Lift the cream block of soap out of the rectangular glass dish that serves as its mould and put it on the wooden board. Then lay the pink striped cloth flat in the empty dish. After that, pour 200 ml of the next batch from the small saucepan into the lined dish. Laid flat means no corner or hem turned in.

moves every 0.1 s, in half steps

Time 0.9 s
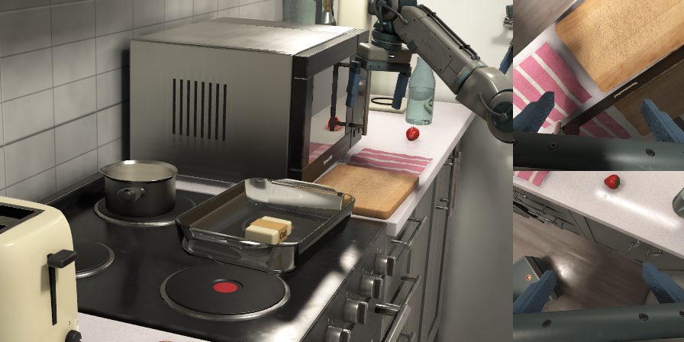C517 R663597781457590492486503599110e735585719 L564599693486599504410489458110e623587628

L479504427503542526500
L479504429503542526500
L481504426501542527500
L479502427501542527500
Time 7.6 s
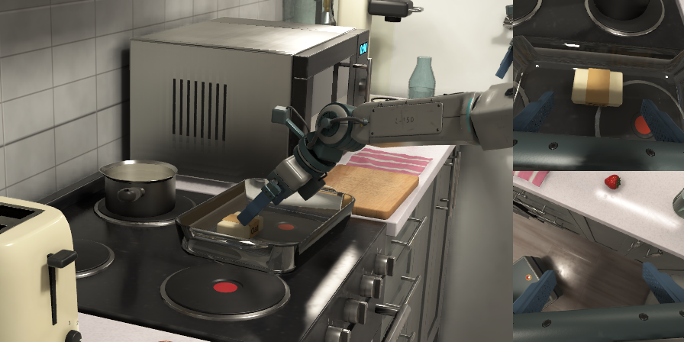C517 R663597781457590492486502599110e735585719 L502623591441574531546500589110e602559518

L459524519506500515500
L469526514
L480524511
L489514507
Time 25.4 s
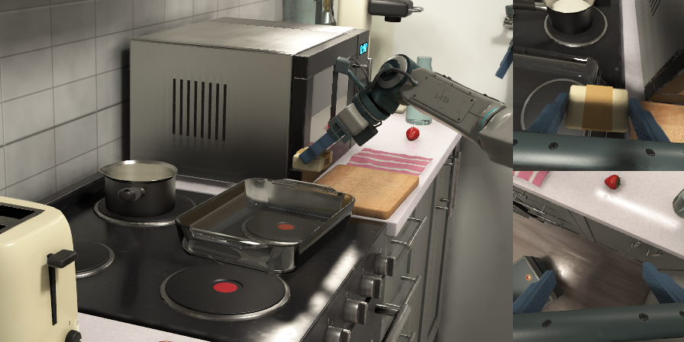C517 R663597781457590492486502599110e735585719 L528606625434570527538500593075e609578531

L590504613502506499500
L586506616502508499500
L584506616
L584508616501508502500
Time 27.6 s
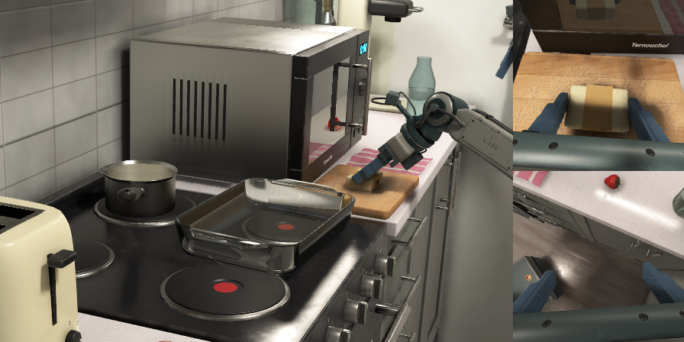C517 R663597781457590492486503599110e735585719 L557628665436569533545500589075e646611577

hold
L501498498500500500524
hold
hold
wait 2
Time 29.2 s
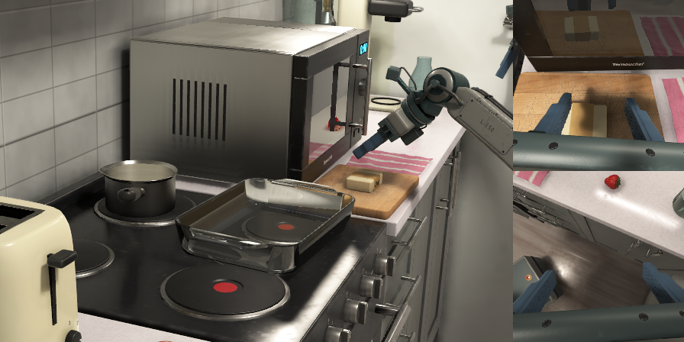C517 R663597781457590492486502599110e735585719 L557616673436568536549500587061e644610586

L512496633503518503483
L513500635503518505500
L513500635503520505483
L514504631503520505500
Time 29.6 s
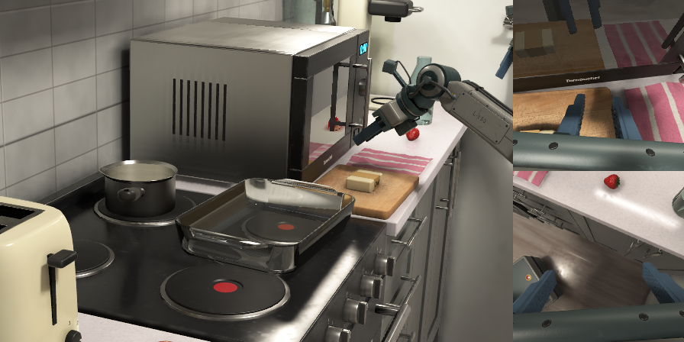C517 R663597781457590492486503599110e735585719 L559616692439567542557500583033e647607604

L511510621503520505497
L506530595503518503500
L503546567502516501500
L499552535502512501500
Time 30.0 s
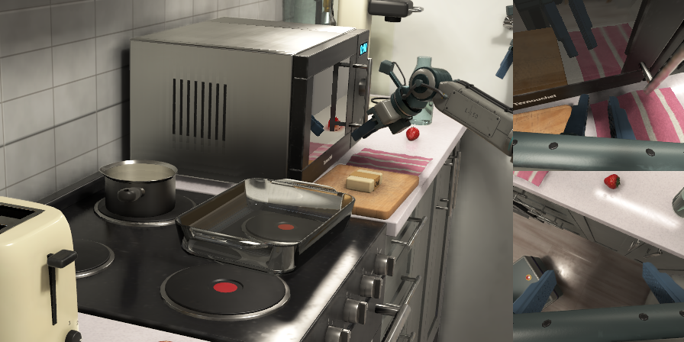C517 R663597781457590492486503599110e735585719 L560619711442565549565501576024e647604615

L498544515502508499500
L497528503
hold
hold
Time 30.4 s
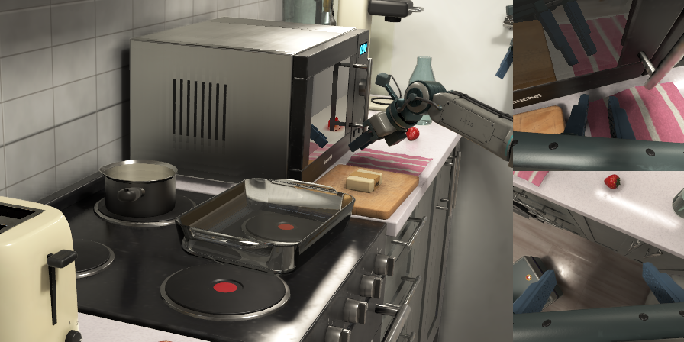C517 R663597781457590492486503599110e735585719 L560626715444564552568500573024e646603615

hold
hold
L502510499
L501522502
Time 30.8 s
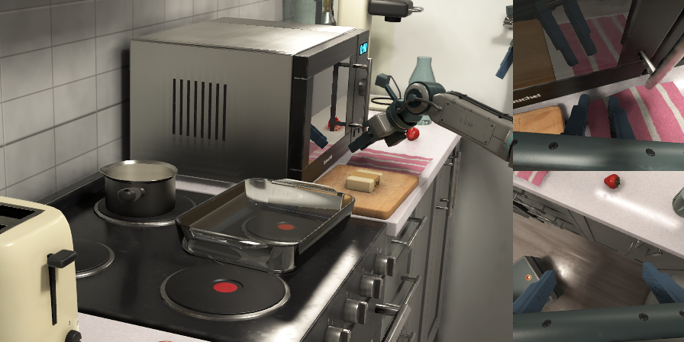C517 R663597781457590492486503599110e735585719 L560627715444564552568500573024e646603615

L502528501
L501526502
L502520501
L502518499
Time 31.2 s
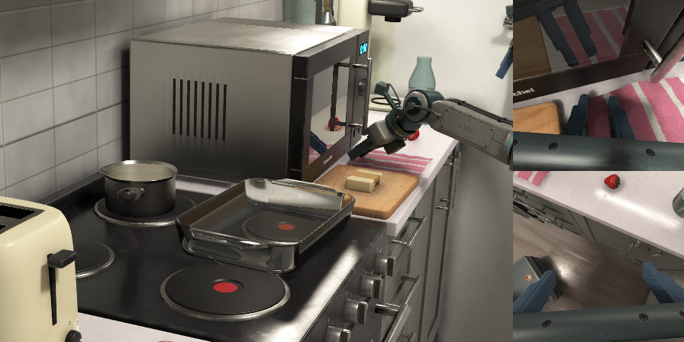C517 R663597781457590492486503599110e735585719 L560632716444564552568500573024e646603616

L501516498
L501514498
hold
hold
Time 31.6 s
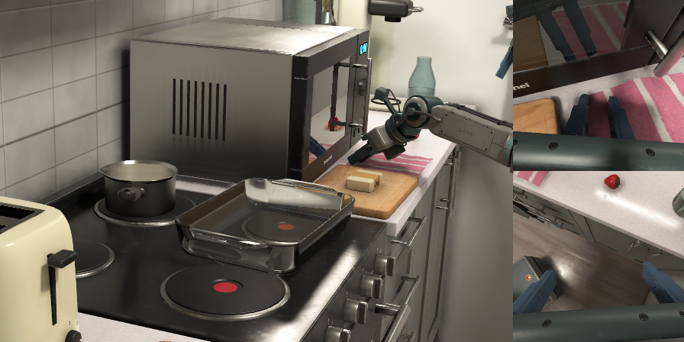C517 R663597781457590492486503599110e735585719 L560634716444564552568500573024e647603615

L499500498
hold
hold
hold
L501500498
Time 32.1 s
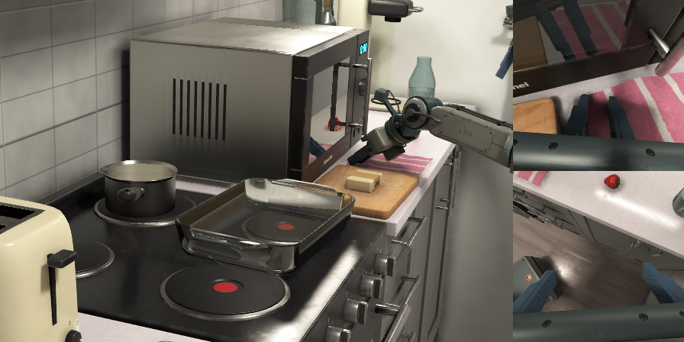C517 R663597781457590492486503599110e735585719 L560635716444564552568500573024e646603615

L501502498
hold
hold
hold
L501502498
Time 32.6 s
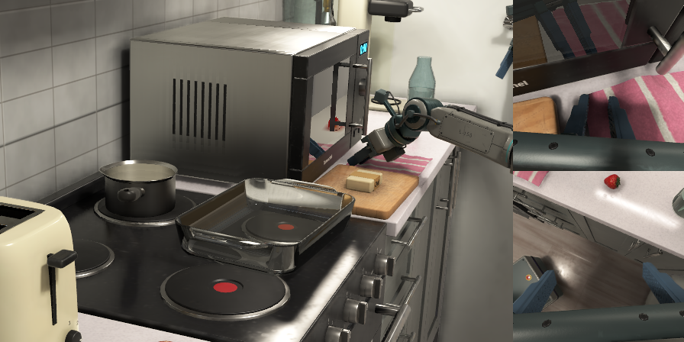C517 R663597781457590492486503599110e735585719 L560635716444564552568500573024e647603615

L501504498
hold
hold
L499500498500502500497
L499500498500502500496
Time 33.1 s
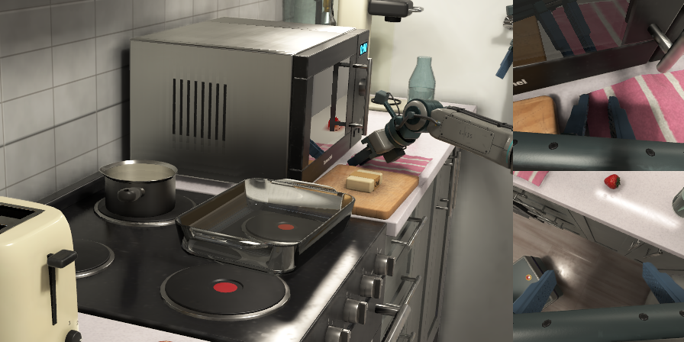C517 R663597781457590492486503599110e735585719 L560636716444564553569500573024e647603615

L499500498500500500509
hold
hold
L501500498500500500500
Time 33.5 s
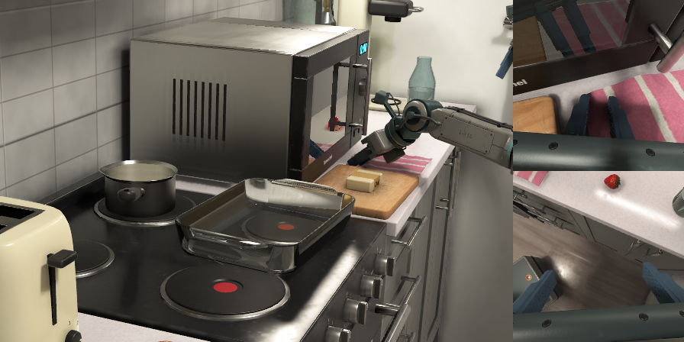C517 R663597781457590492486503599110e735585719 L560636716444564553569500573023e647603615

hold
hold
hold
L499500498500500500496
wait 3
L499500498499500498497
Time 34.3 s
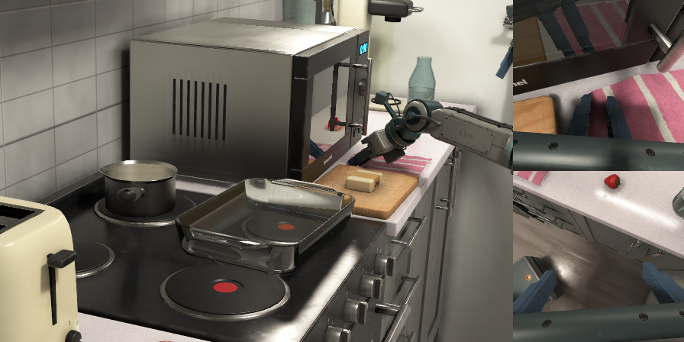C517 R663597781457590492486503599110e735585719 L560636716444564553569500573019e647604615

hold
hold
L501500498500500500500
L501500498500500500496
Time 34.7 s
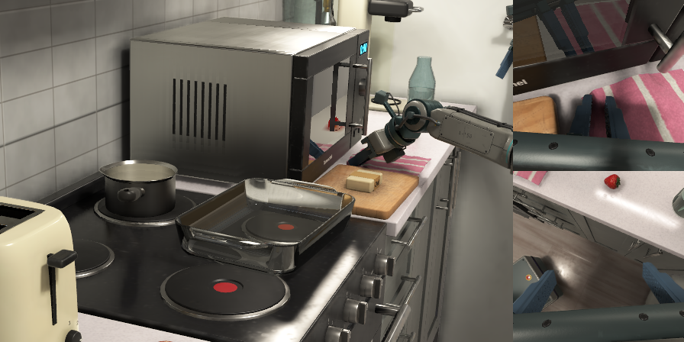C517 R663597781457590492486503599110e735585719 L560636716444564553569500573016e646603615

hold
hold
hold
L499500498500500500497
hold
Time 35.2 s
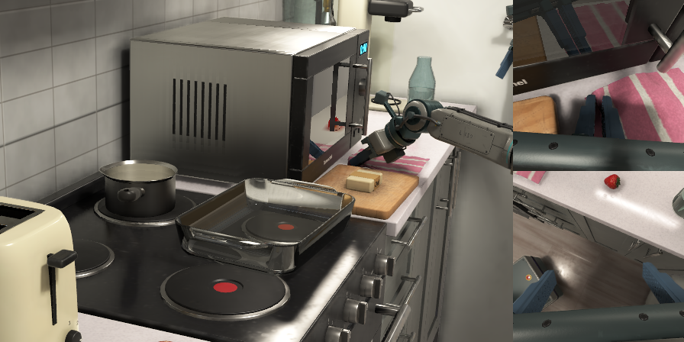C517 R663597781457590492486503599110e735585719 L560636716444564553569500573008e647604615

L499500498500500500497
hold
L500500500500500500497
hold
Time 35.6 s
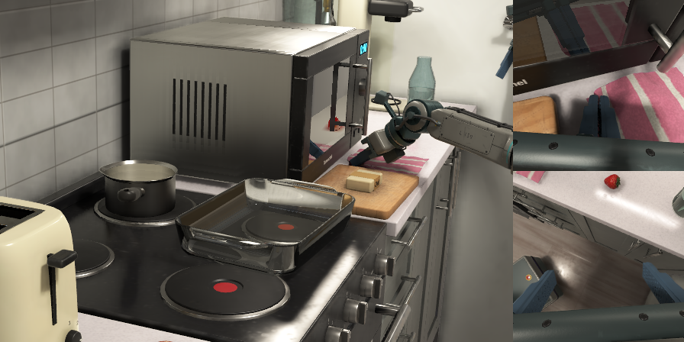C517 R663597781457590492486503599110e735585719 L560636716444564553569500573001e647604615

hold
L501500498499500498506
hold
hold
hold
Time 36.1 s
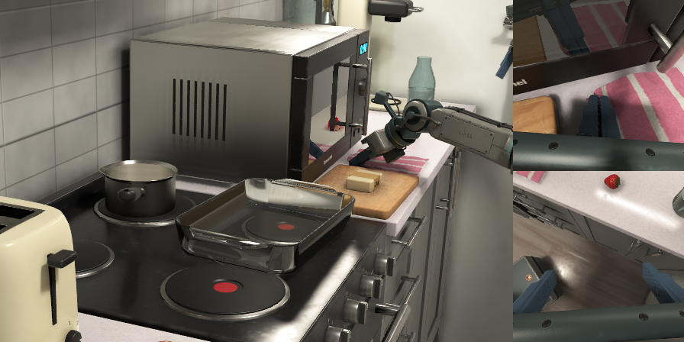C517 R663597781457590492486503599110e735585719 L560636716444564553569500573002e647603615

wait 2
L503482497
L505460495500498500500
L509426494500496500500
L514396490501494502500
